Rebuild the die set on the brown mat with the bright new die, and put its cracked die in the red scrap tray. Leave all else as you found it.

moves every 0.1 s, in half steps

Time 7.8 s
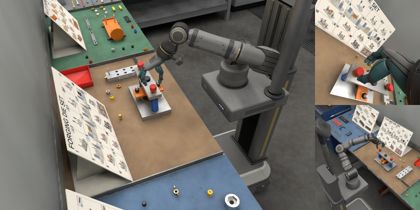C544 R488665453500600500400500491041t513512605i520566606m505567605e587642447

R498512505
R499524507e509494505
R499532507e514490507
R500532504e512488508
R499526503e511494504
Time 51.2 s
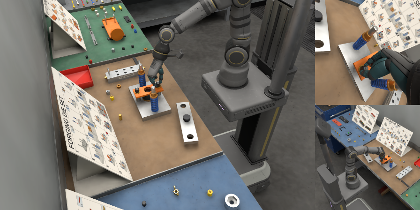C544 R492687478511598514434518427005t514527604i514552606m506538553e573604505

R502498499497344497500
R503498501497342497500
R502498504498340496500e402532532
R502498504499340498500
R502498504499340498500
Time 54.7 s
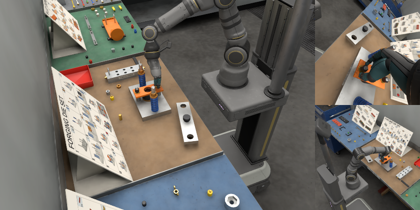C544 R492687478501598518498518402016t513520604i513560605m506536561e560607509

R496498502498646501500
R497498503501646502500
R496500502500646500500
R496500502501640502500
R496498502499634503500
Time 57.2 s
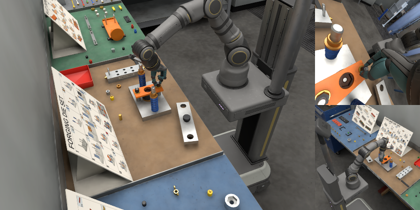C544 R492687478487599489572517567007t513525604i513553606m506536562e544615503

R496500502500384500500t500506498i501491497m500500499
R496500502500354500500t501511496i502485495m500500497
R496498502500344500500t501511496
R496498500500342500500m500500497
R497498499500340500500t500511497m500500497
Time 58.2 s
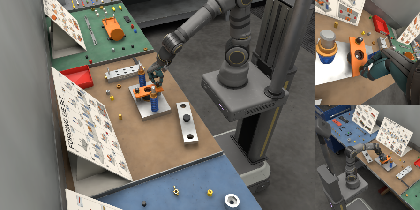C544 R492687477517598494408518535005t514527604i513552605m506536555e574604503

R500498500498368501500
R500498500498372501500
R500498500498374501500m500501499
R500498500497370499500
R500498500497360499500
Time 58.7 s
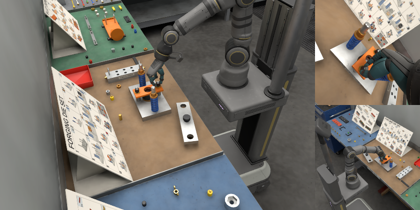C544 R492687477515598510416518449005t514527604i513552605m506537553e575604504

R500498500497350499500
R501498502497344499500e415516526
R501498502497340497500
R501498502497340497500
R502498504497340497500
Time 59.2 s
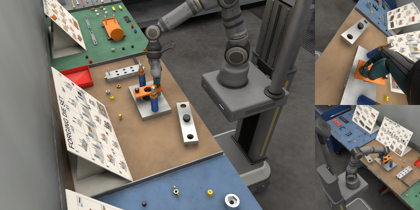C544 R492687477498598518506519402005t514527604i513552605m506537553e559607509

R502498504499340498500
R500498504499340498500
R500498504501340497500
R498498505501356497500
R497498503501400497500
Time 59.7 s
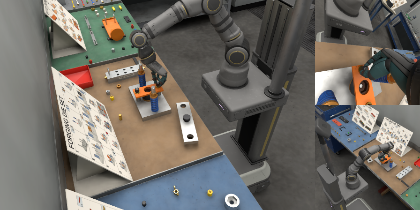C544 R492687478483598507590518461005t514527604i513552605m506537553e545615510

hold
hold
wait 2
R498500501500500500500
hold
hold
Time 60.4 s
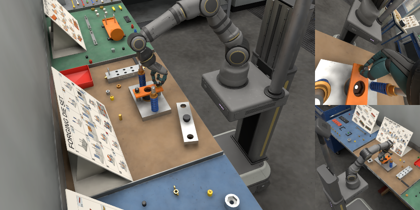C544 R492687478482598503597518484005t514527604i513552605m506537553e543616509

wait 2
Rt499505498i501493498
R498498501t500501500i500499500
R498498501501502497500t500499500i500501500
R498498501501510497500t500498500i500501500
R497500499499548498500t500498500i500502500
R499500498500592500500t500497500i500502500
R497500499500628500500t500495500i500505499m500499503
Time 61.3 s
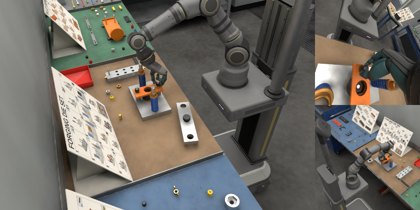C544 R492687478484598506592517464009t514524604i513556606m506537553e544615509

R497498499500644500500m500500505
R497498499500648500500t499496500i500502500m499500506
R497498499500648500500m499500505
R497498499498648501500m500500504
R496498500498648501500m500500502
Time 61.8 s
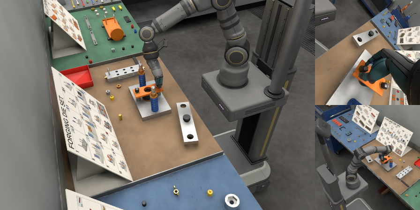C544 R492687478497598518517518403016t513519604i513560605m505537560e557608509

R495500503498650501500m500500502
R495500503500648500500
R496500502500646500500
R496498502498644501500
R496498502498638501500
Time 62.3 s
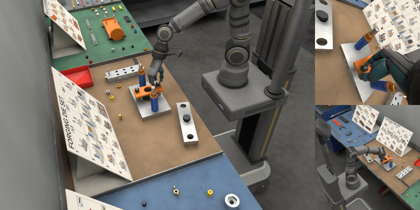C544 R492687478514598512425519436016t513519604i513559605m505536562e573604505

R496498502499632503500
R498498501501628502500
R498498501501628502500
R497498503501632502500
R497498503501638502500
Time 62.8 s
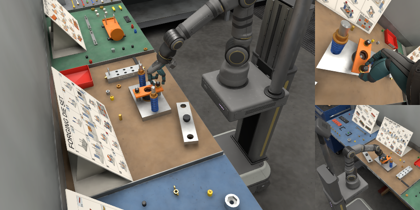C544 R492687478519598497404519520016t513519604i513559605m505536562e576604502

R498498505501644502500
R497498503502648504500
R500500504503650501500e402522508
R501500502503650501500
R502500504502650499500
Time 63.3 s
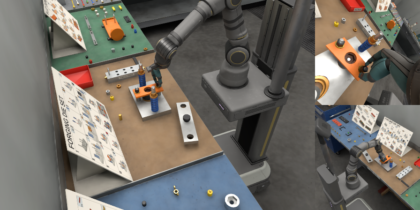C544 R492687478506598483467518592016t513519604i513559605m505536562e560607504

R503500501502650499500
R503500501502642499500
R502502499502620499500e444530498
R502500499502596499500
R502500499500578500500
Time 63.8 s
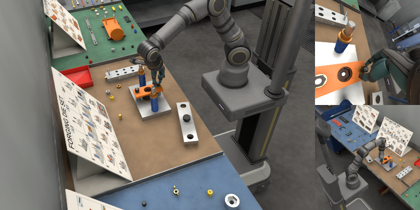C544 R492687478490599486554517582016t513519604i513559605m505536562e546613503

R500500500500568500500t500501500i500498500e489510485
R500500500500550500500t500504500i500495500
Ri500495500e504500480
Rt500504500i500495500
Rt500503500i500495500
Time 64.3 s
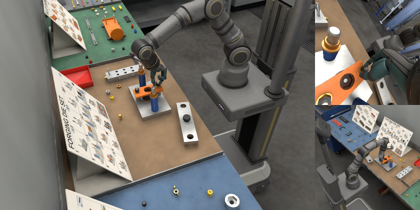C544 R492687478486599490578517561010t513523604i513555606m505536562e545614500

Rt500503500i501494500
R498500501500494500500t500503500i500499499
R498500501500458500500t500503500i500500499
R496500502500412500500t500501500i501494499
R496500502500374500500t501506498i502488497m500500498
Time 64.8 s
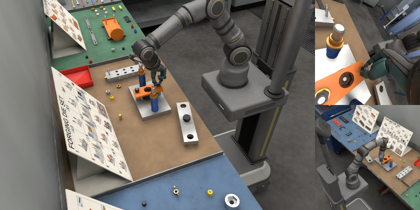C544 R492687478488598487566517574007t513526604i513554606m505537562e547613500

R496498502500358500500t501511497i503483495m500500497
R496498500500352500500t500512496
R496498500500350500500m500500497
R497498499500350500500t501512496
R497498499500350500500m500500497
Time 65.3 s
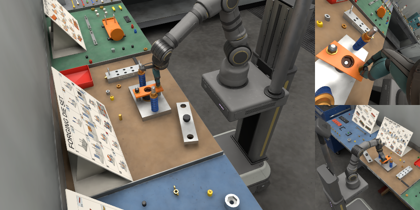C544 R492687478505598483471518594005t513526604i514551606m505537558e560607501

R497498499500352500500
R499498498500352500500
R499498498500356500500m500500498
R499498498498362501500
R499498498498368501500
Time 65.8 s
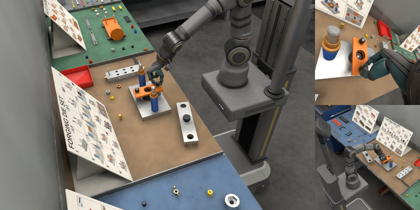C544 R492687478518598496405518524005t514526604i514551606m505537555e575604503

R500498500498374501500m500501498
R500498500498376501500
R500498500498372501500
R500498500497368499500
R503498501497362499500
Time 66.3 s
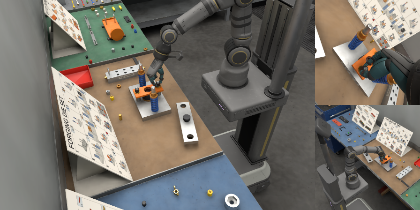C544 R492687477514598512422518441005t514527604i514552606m505538553e574604505

R503498501497356499500
R501498502497352499500
R502498504497350497500
R502498504497350497500
R502498504498350496500e414534509
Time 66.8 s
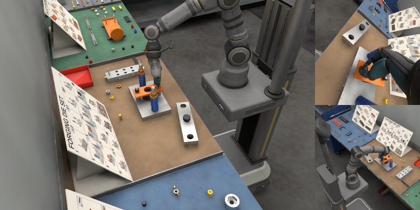C544 R492687477497598518510518402005t514527604i514552606m505538553e559607506

R500498504499350498500
R501498506499352498500
R499498507499352498500
R498498505501360497500
R497498503501398497500
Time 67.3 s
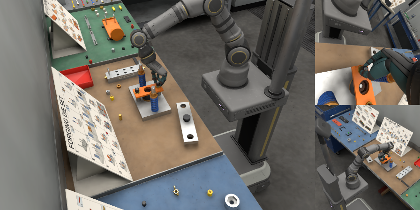C544 R492687478484598507590518459005t514527604i514552606m505538553e546614506

R497498503502442499500
hold
hold
hold
hold
R498500501500500500500
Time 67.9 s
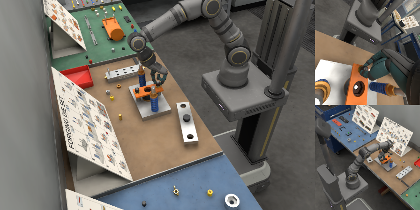C544 R492687478483598503597518484005t513527604i514552606m505538553e544615505

hold
hold
Rt502511497
R498500501500500500500
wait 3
R496498502500504500500t501508498i501489497
Rt500502499i500497499
R496498502502504499500t500499500i500501500
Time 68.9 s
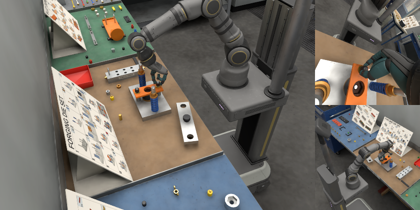C544 R492687478482598502597518484007t514526604i514553606m505538553e544615505

R496498502501510497500t500498500i500501500
R497500499501550497500t500498500i500501500
R497500499500598500500t500497500i500501499
R497500499500636500500t500494500i500506499m500499502
R497498499500652500500t499496500i499507499m500499505
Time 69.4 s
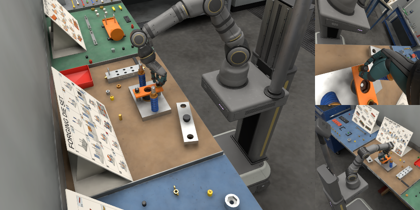C544 R492687478486598512576518437014t514521604i514558605m505537554e547613506

R497498499499656498500
R497498499500656500500i499501500m500500505
R496498500498658501500i499499500m500500505
R496500500498658501500t500499500
R496500502498658501500i500499500
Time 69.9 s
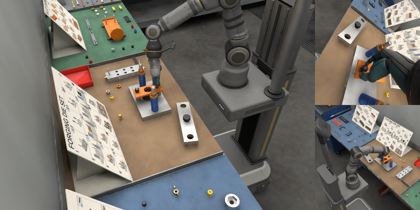C544 R492687478504598518478518404016t513520604i513560605m505537562e562606506

R496500502500654500500
R497498503500646500500
R496498502498638501500
R496498502499630503500
R496498502499628503500
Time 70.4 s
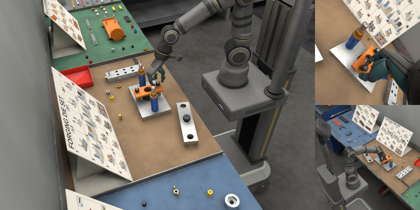C544 R492687478517598506408518467016t513519604i513560605m505537562e576604504

R496498502501626502500
R496498502501632502500
R497500503501638502500
R497498503501646502500
R498498505501652502500
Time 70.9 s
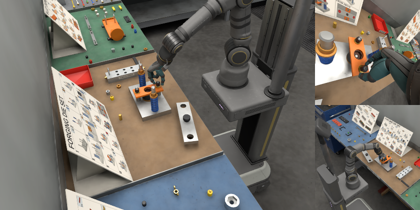C544 R492687478515598490419519555016t513519604i513560605m505537562e573604503

R500498504503656501500
R501500502503658501500
R503500501502658499500
R503502501502658499500e409536489
R503500501502658499500
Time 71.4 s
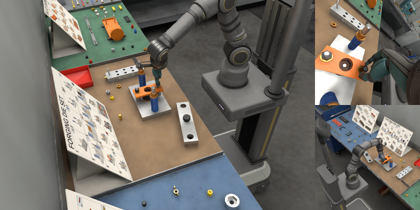C544 R492686478497598482513518598016t513519604i513560605m505537562e556609501

R503500501502656499500i500499500
R503500501502618499500t500504500i500495500
R501500502501570497500
R500500500i500495500
R500500500t500503500i500495500
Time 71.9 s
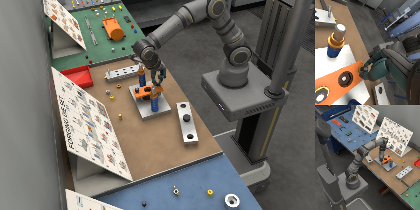C544 R492686478488599488569517571010t513523604i513555605m505537562e547614500

R500500500500500500500t500503500i500495500
R498500501500496500500i500495500
R498500501500460500500t500503501i500500499
R496500502498412501500t500501500i501496499
R496500502498370501500t500506498i501491497m500500499
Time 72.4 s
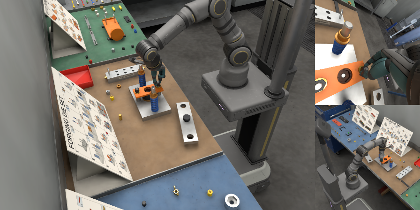C544 R492687478492598484547517586007t513525605i513553605m505537562e548613500

R496498502498350501500t500510496i502486495m500500497
R496498500501344502500t501511496i503485495
R495498498501342502500t501512496m500500497
R497496497501342502500i502487496m500500497
R497498497500342500500
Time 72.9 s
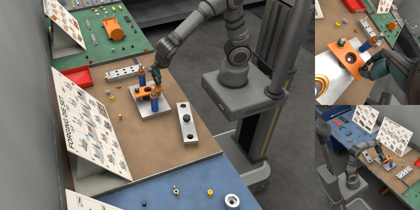C544 R492687478510598485445518582005t513526604i514551605m505537557e564606502

R499498498500344500500m500500497
R499498498500350500500
R499498498500358500500
R499498498498366501500t500511497i502486495m500500498
R500498500498370501500
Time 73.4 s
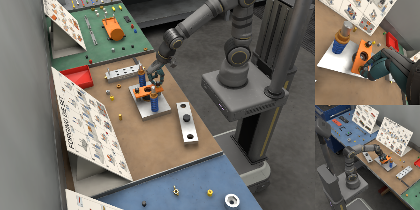C544 R492687477518598501402518496005t514527604i513552605m505537554e577604503

R500498500498370501500
R500498500498370501500m500501499
R500498500497362499500
R503498501497354499500
R503498501497346499500
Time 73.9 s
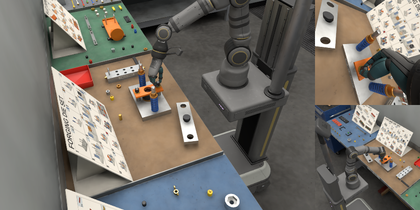C544 R492686477509598516447519417005t514527604i513552605m505538553e571605505

R503498501497342499500
R502498504497342497500e407526513
R502498504498342496500
R500498504498342496500
R501498506499342498500t498510497
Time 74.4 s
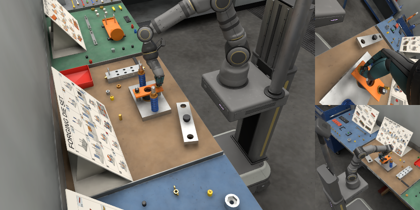C544 R492686477490598515550518416005t514527604i513552605m505538553e554609507

R501498506501342497500
R501498506501342497500
R498496505501376497500
R497494503501426497500
R496492502
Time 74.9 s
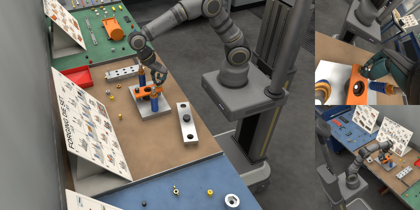C544 R492686478482598503597518484005t512527604i513552605m505538553e544615505

hold
hold
R498498501
Rt502510497
hold
R498496501
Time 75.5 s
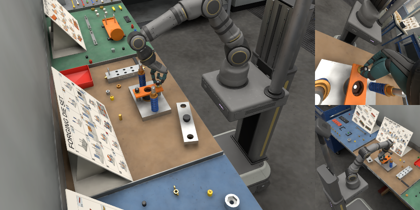C544 R492685478482598503597518486005t512527604i513552605m505538553e544615505

R498492501t502508497i502487495
R498486501i502487496
R498480501t502508498
R498476501i502488496
R498476501
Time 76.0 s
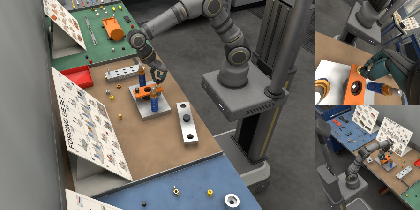C544 R492683478482598503597518486005t513527604i513552606m505538553e545614505

R497472499
R497452495
R498434481499506498500
R498422457499524498500
R495430427500544500500
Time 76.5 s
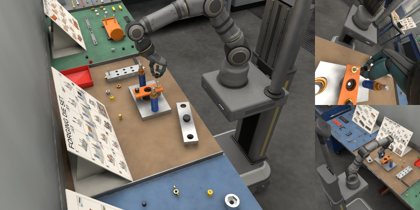C544 R492673475483598503597518482006t513526604i513551605m505538553e546614504

R492450398502566499500
R490474374500580500500
R490490359499588498500
R491496352497592499500
R490500350497592499500
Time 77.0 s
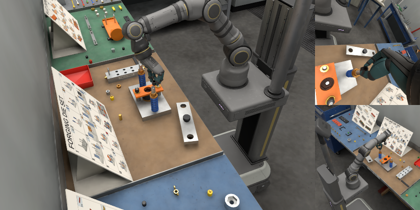C544 R490667451487598512575518436006t513526604i513551605m505538553e542617497

R490504355498594501500
R490512364498592501500
R490528374498588501500
R491554390498574501500
R491586409498556501500
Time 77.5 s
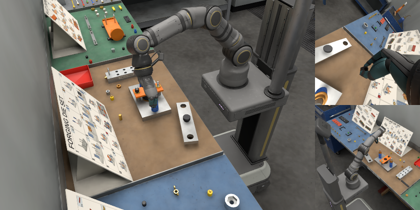C544 R488670424497598518523518404006t513526604i513551605m505538553e542620488

R494620439498534501500
R497638464
R498638486
R500624496
R501598502
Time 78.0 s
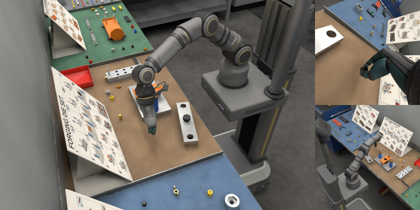C544 R487695415499598517509517402006t513526604i513551605m505538553e538625483

R501574502
R499550503
R499532503t501506498i501493498
R499516503t500501500i500498500
Rt500499500i500501500
